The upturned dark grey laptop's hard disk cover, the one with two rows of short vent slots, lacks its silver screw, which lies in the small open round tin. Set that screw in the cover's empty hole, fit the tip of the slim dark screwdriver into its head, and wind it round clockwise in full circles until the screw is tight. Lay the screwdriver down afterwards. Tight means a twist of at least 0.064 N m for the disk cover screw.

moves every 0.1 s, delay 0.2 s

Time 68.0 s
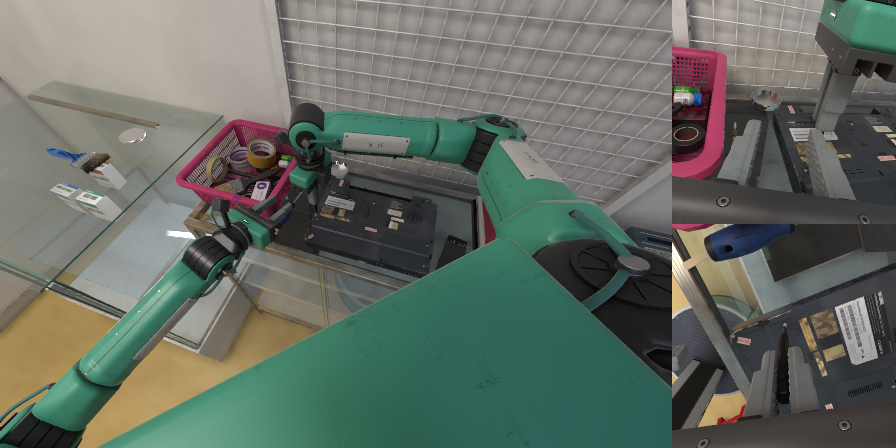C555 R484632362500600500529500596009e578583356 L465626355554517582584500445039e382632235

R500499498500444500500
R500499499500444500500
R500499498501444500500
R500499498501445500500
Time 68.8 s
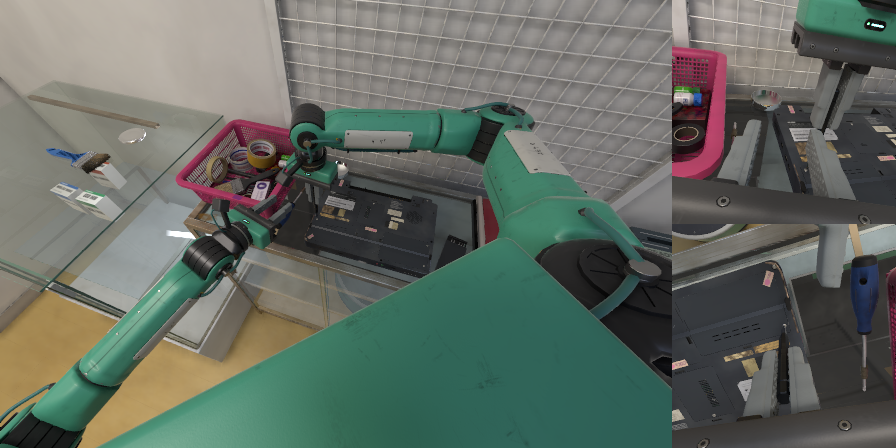C555 R485632362500600500402500520009e578577357 L465626355554517582584500445039e382632235

R500499499500444500500
R501499499501443500500
R501499499501444500500
R500499499500448500500
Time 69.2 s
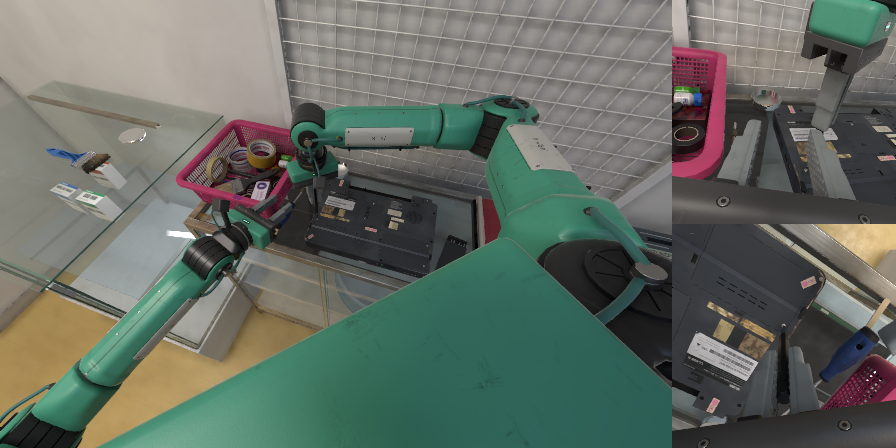C555 R485632362499600500419499441009e579574358 L465626355554517582584500445039e382632235

R499500499500467499500
R499501499
R499501498
hold
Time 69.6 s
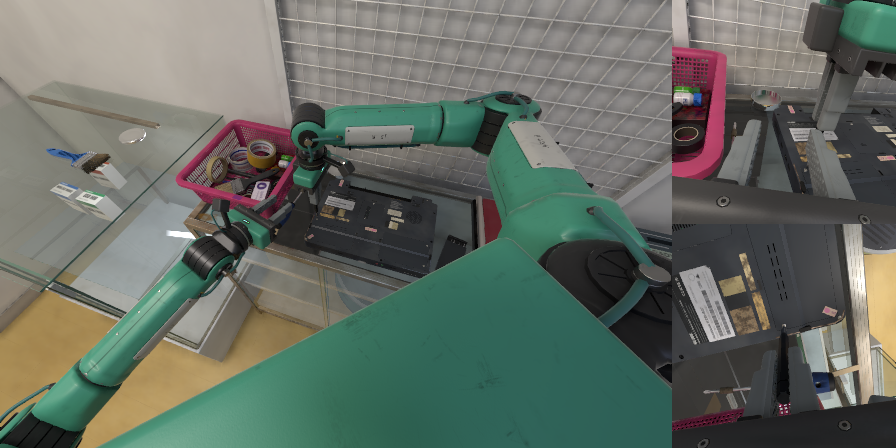C555 R485632362500600500467500405009e578573358 L465626355554517582584500445039e382632235

hold
hold
hold
R500501499
R500503499
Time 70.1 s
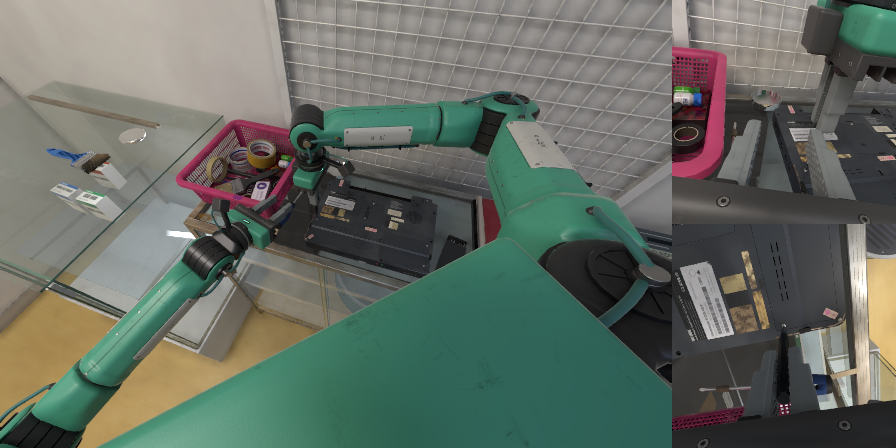C555 R485633362500600500467500406009e578573358 L465626355554517582584500445039e382632235

R500504499500510500500
R500504499500528500500
R501504499500542501500
R500504499500547501500
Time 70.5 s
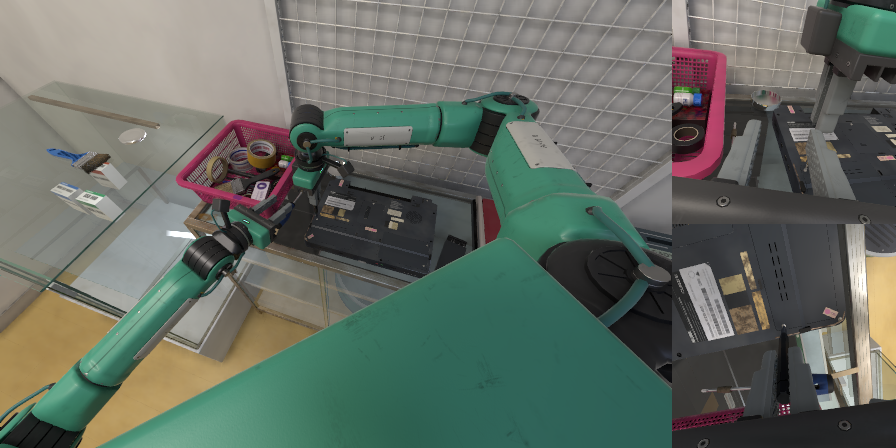C555 R484633362500600500457500410009e578574359 L465626355554517582584500445039e382632236

R499503499500548500500
R500503498500548500500
R501503498500547501500
R501503498500547501500
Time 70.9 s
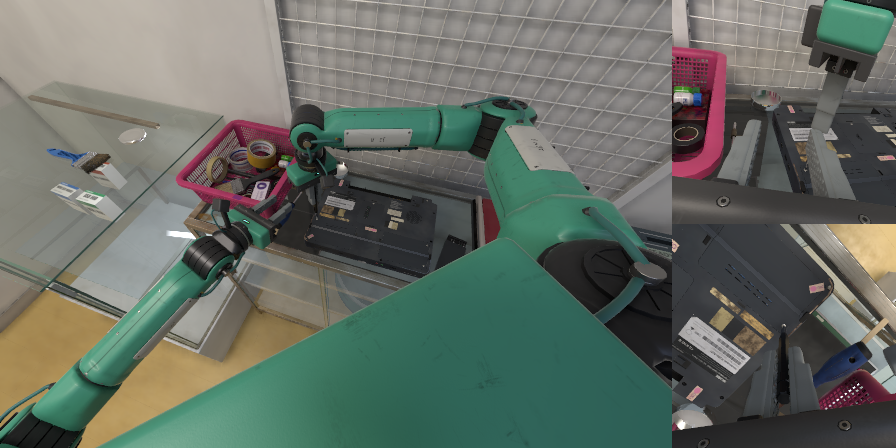C555 R484633362500600500410500457009e577577358 L465626355554517582584500445039e382632236

R500503498499548500500
R500503498499547500500
R500504498499548500500
R501503499499548500500
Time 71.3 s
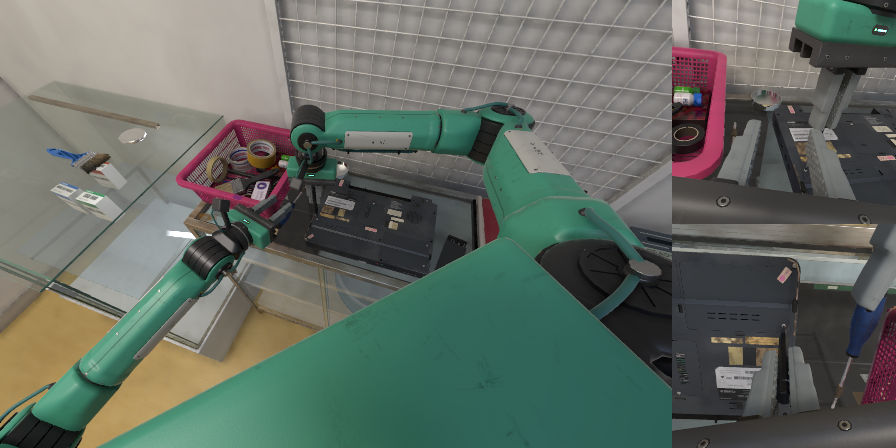C555 R484633362500600500403500525009e578579357 L465626355554517582584500445039e382632236

R500503499499547500500
R500503498500547500500
R500503498500547500500
R499503498500548500500
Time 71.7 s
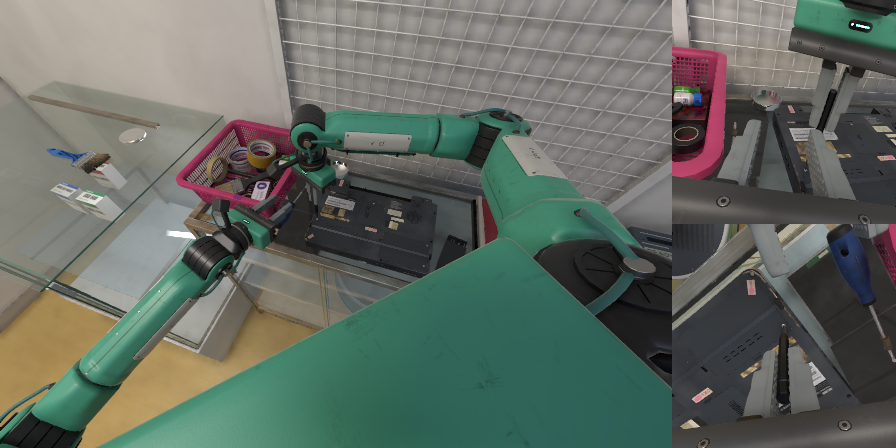C555 R485633362500600500442500581009e578582357 L465626355554517582584500445039e382632236

R499503499499548500500
R500503498500547501500
R500503498500547501500
R500503498500547501500
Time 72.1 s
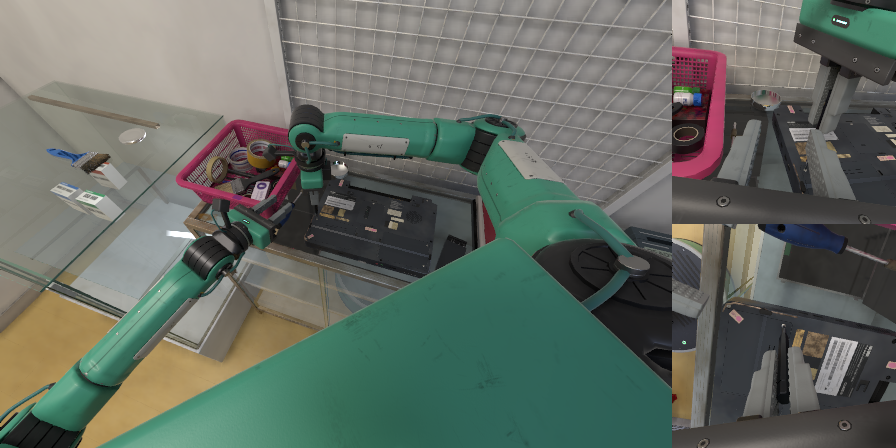C555 R484633362500600500508500600009e577585356 L465626355554517582584500445039e382632236

R500503499499548501500
R500503499499548501500
R499503498500547500500
R499503498500547500500
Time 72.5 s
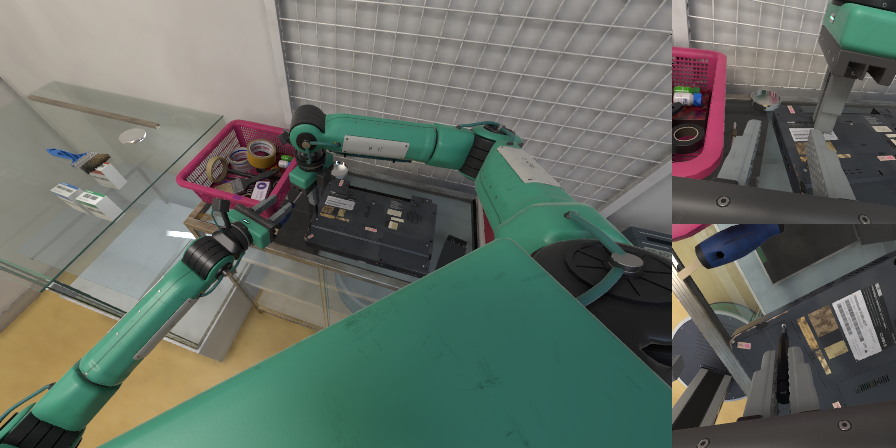C555 R485633362500600500570500572009e577589355 L465626355554517582584500445039e382632236

R500503498500548501500
R499503498500548501500
R500503498500548501500
R500503499499547501500
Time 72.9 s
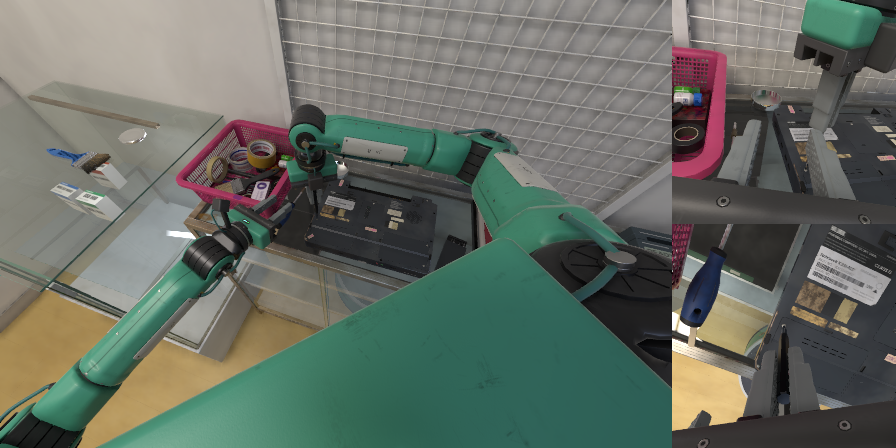C555 R485633362500600500598500519009e576592354 L465626355554517582584500445039e382632236

R500503499499547501500
R499503500499547500500
R499503499500548500500
R499504499500548500500
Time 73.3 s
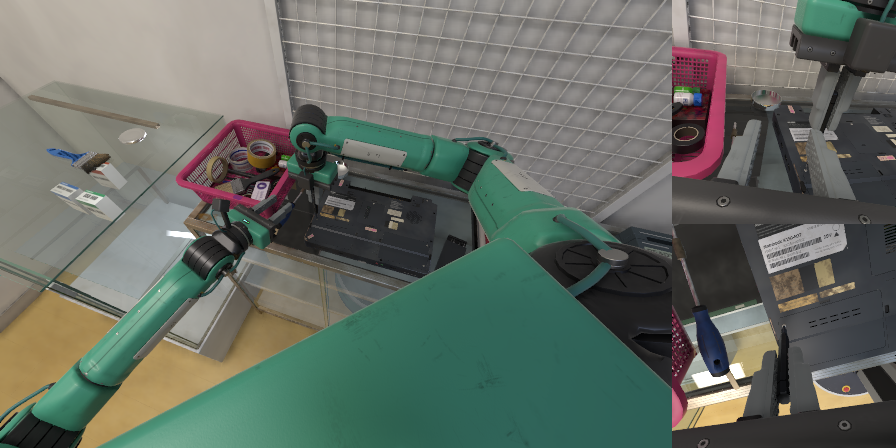C555 R484633362500600500583500444009e575597352 L465626355554517582584500445039e382632236

R500504499500548501500
R500503499500545501500
R501503499500529501500
R500503499500512500500
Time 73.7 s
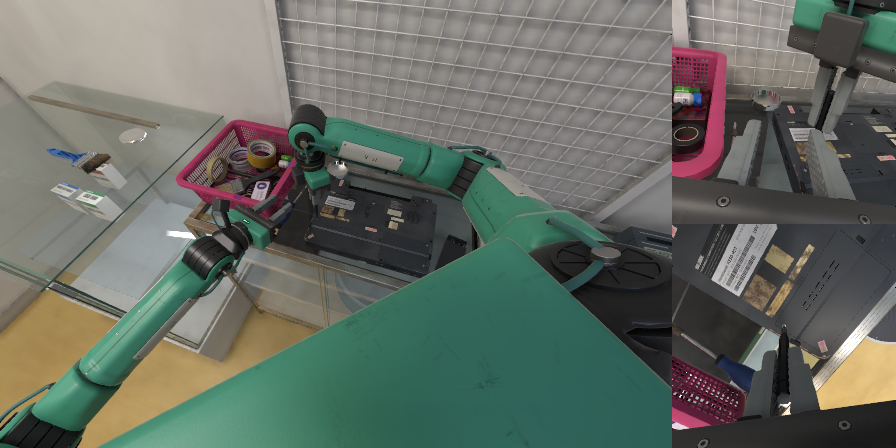C555 R484633362500600500527500404009e574602350 L465626355554517582584500445039e382632236

hold
hold
hold
R500498499
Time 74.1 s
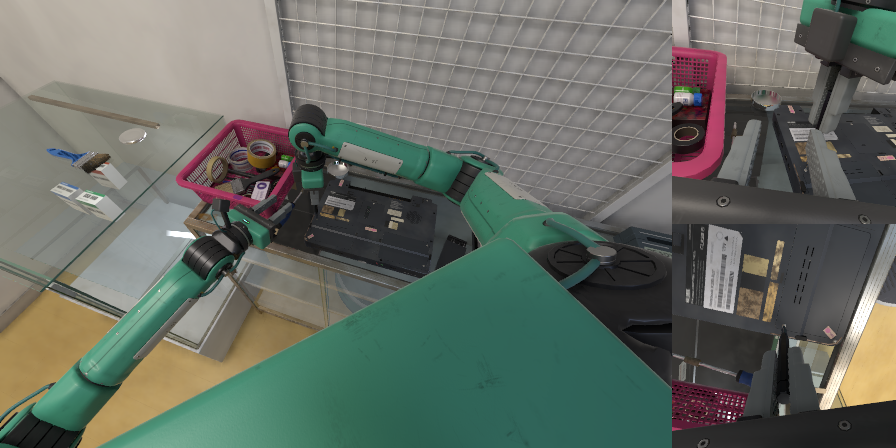C555 R484633362500600500510500400009e573602350 L465626355554517582584500445039e382632236

R500496499500496500500
R500496499500477500500
R500498498500456500500e505481508
R499498497501446500500e507473511
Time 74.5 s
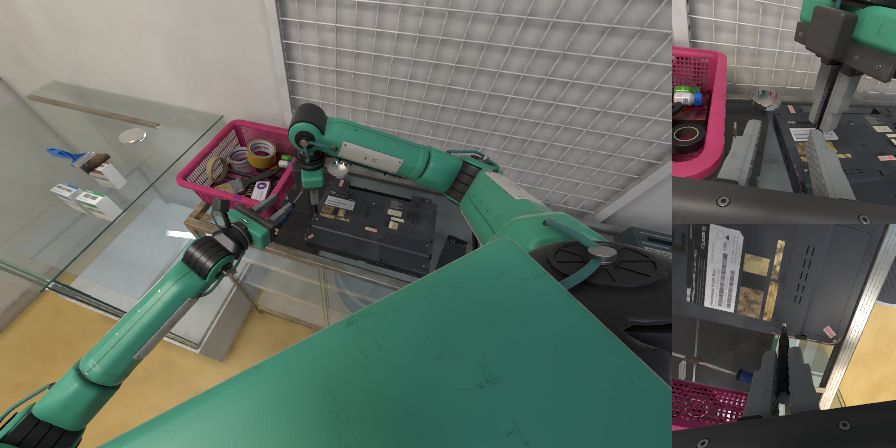C555 R484632362500600500516500401009e574601350 L465626355554517582584500445039e382632235

R500498498501445500500
R500499499500444500500
R500499500499444500500
R500499499500444500500
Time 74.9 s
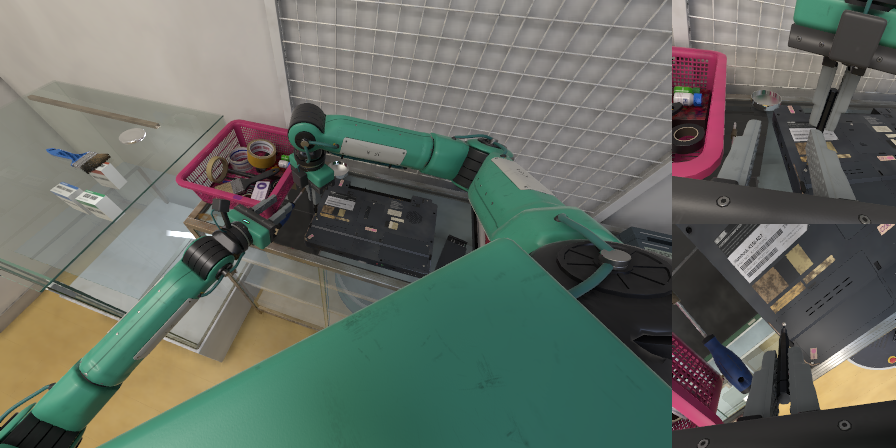C555 R484632362500600500581500442009e576592353 L466626355554517582584500445039e382632235

R500499499500444500500
R500499498500444500500
R500499499500444500500
R500499499500444500500
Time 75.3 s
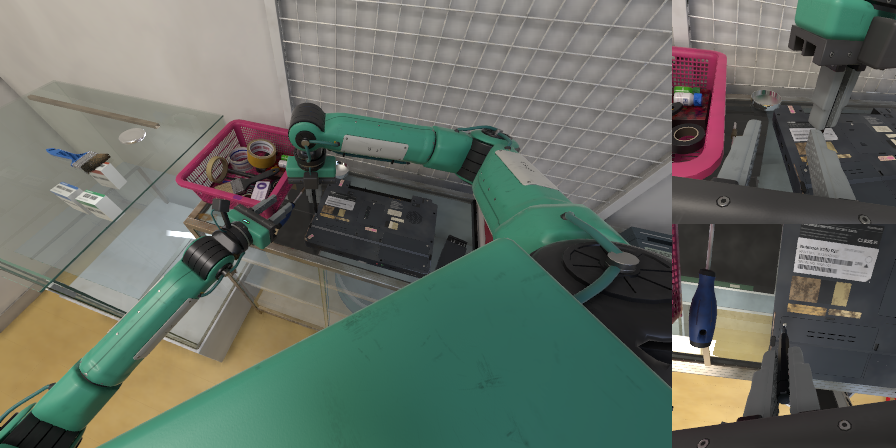C555 R484632362500600499598500521009e577588355 L465626355554517582584500445039e382632235

R500499498500444500500
R501499499500444501500
R500499498500444500500
R500498498501444500500
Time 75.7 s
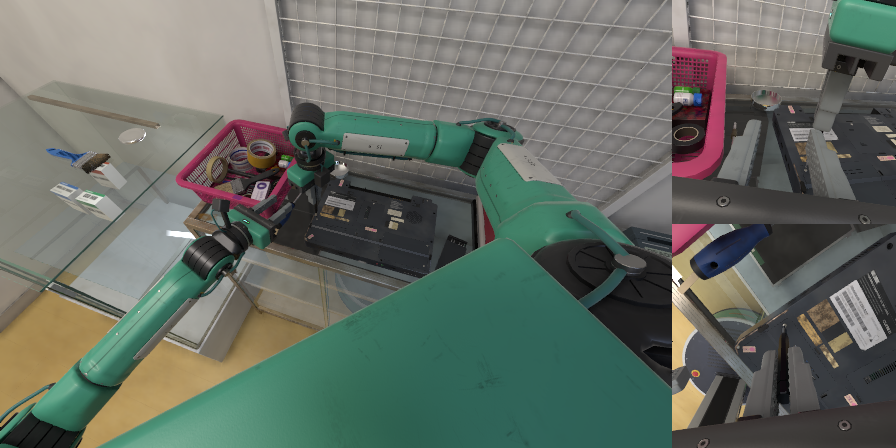C555 R484632362500600500550500587009e577585356 L465626355554517582584500445039e382632235

R500499498501444500500
R501499499500444500500
R501499499500444500500
R501499499500444500500
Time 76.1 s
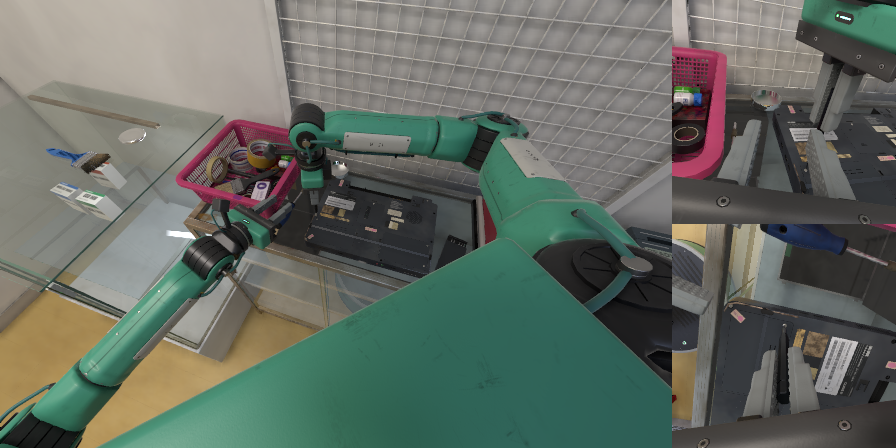C555 R485632362500600500470500595009e578582356 L465626355554517582584500445039e382632235

R501499499500444500500
R500499499500444500500
R499499499500444500500
R499499499500444499500
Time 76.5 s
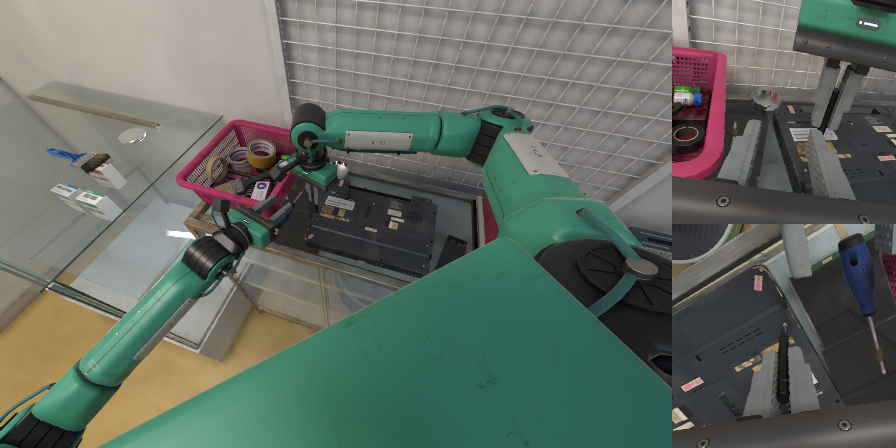C555 R485632362499600500409499542009e578579357 L465626355554517582584500445039e382632235

R500499499501444500500
R500499498501444500500
R501499499500444500500
R500499499500444500500e498492502
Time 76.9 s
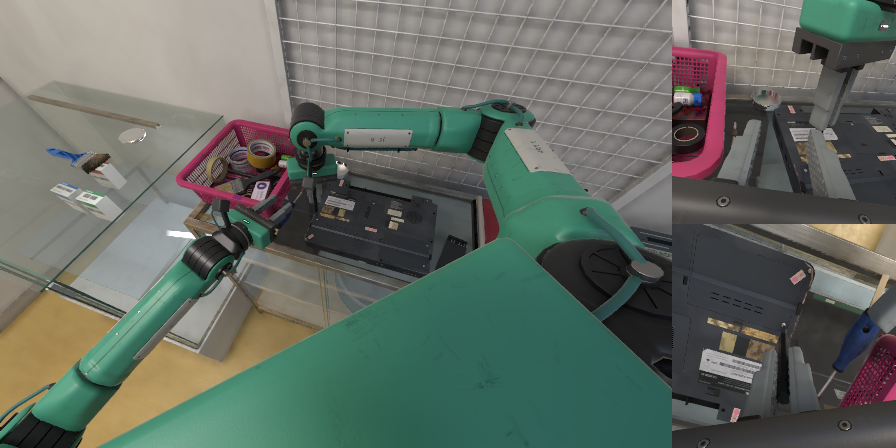C555 R485632362499600500408499461009e578576357 L466626355554517582584500445039e382632235

R500499499501448500500
R500500498501467500500
R500502499500488500500
hold
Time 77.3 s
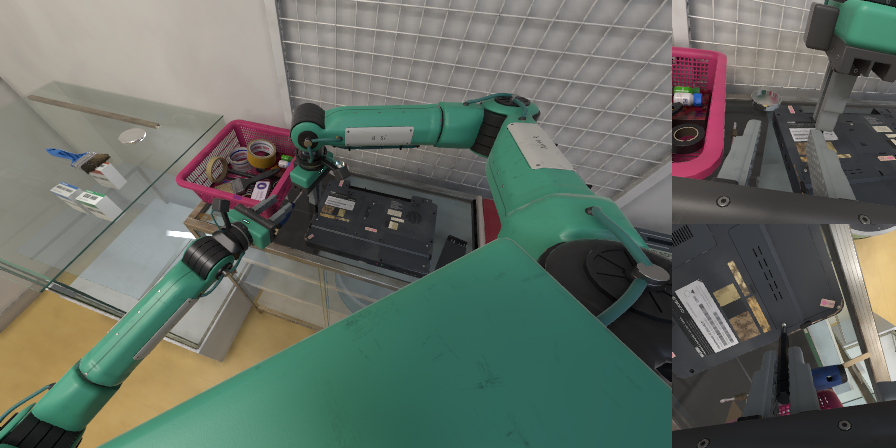C555 R485632362499600500461500408009e578574358 L465626355554517582584500445039e382632235

hold
hold
R500501499
R500503499
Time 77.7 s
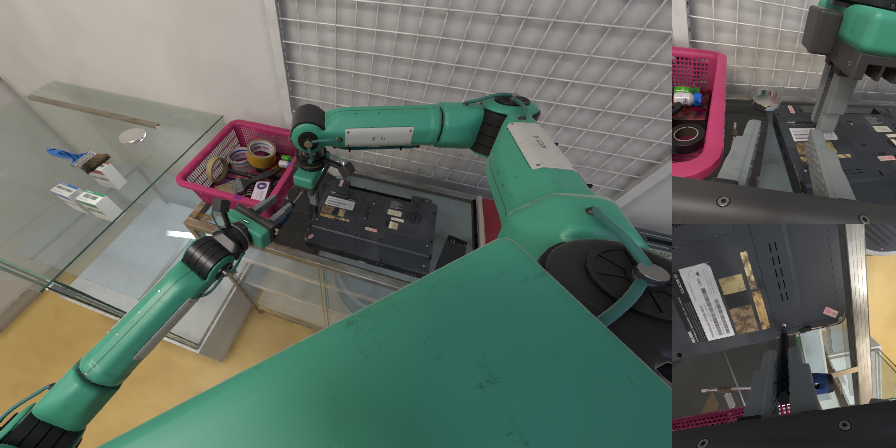C555 R485633362499600500465500406009e578574358 L465626355554517582584500445039e382632235

R500504499500510500500
R500504499500529500500
R500504499500542500500
R500504498500547500500
